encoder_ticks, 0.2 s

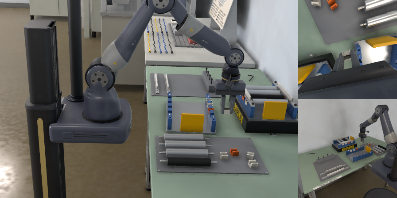R joints 5 40 80 0 60 84, 547 -43 104, 0 -1 -100, -100 -1 0, 22. Torso joints 523. Base. Camera 181 -1448 756, 4 92 -40, 100 -3 4
2105,2505,2956,2044,2730,3007,22,523,0,0,2048

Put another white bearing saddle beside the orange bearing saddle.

2052,2469,3021,2050,2700,3089,0,523,0,0,2048
